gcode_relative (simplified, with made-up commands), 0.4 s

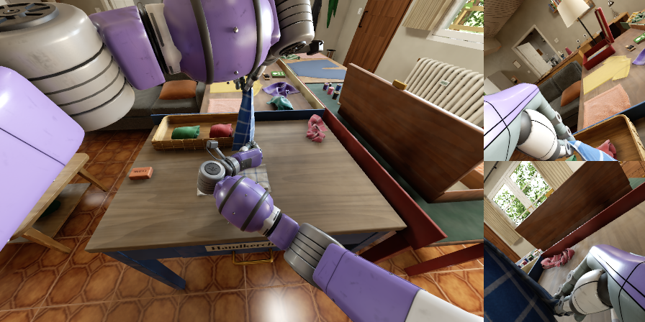R 635 -78 891, 95 -13 -28, -14 -99 0, 0, tips 15 44 125, 23 53 127, 4 48 126, -13 47 122. L 658 -63 1091, 31 16 -94, -91 -24 -34, 0, tips 13 -42 125, 20 -50 125, 4 -48 126, -13 -47 122. Base. Head -5 45. Camera 182 -7 1264, 70 -6 -71, -9 -100 0

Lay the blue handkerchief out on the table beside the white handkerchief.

T1 G91 G1 X0.0 Y0.0 Z2.0
T2 G91 G1 X-0.9 Y1.1 Z1.9
